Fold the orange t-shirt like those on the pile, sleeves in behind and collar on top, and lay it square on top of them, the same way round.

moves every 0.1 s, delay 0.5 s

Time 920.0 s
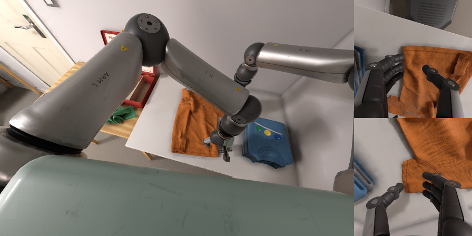C559 R573645358500600500425500567041t500470645i523529647m500528647r477528647e610544301 L545645298500600500401500510040t500530645i523472647m500472647r477472647e484538321

R499500499 L499500499
R500503498500501500500 L500504499
R500507497501501500500 L501507499
R501509497e500503500 L502508499500500499500
R501509497 L502509499
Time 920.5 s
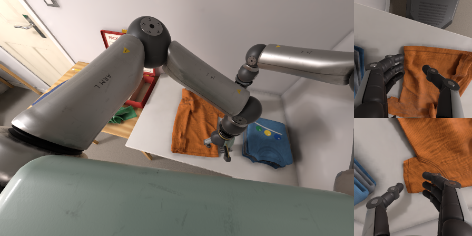C559 R574645358500600500426500567041t500470645i523529647m500528647r477528647e610544300 L546645298500600500400500510040t500530645i523472647m500472647r477472647e484539321

R500508498 L501509499500499499500
R500508498500501500500 L501509499e503504499
R501509497 L502509499
R501509497501501500500 L502509499500500499500
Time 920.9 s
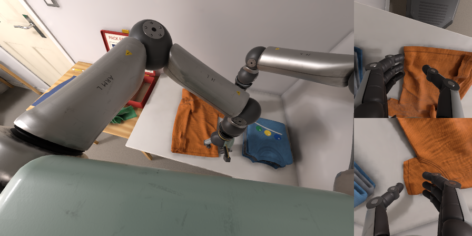C559 R574648357500600501427499568041t500470645i523529647m500528647r477528647e611545300 L546648298500600500400500510040t500530645i523472647m500472647r477472647e485541321

R501509497 L501509499
R500507498501500501500 L501508499500499499500e499513501
R500504498 L501504499e499512500
Le499505501
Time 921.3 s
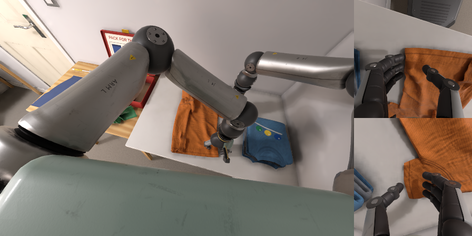C559 R575653357500600501427499569041t500470645i523529647m500528647r477528647e611547300 L548653298501600500400501509040t500530645i523472647m500472647r477472647e487543320

R499499499
hold
hold
R499500499 L499501500
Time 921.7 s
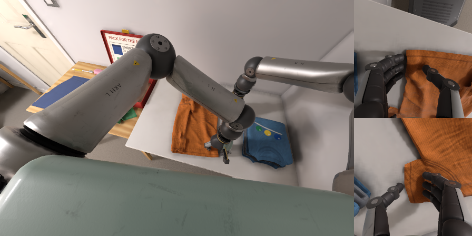C559 R575656356499600502428498569041t500470645i523529647m500528647r477528647e612549299 L548656298502600500400502508040t500530645i523472647m500472647r477472647e486547320

R499501499
R499501499 L499501499
R499501499 L499501499
R499502499 L499502499
R499502499 L499502499
L499502499
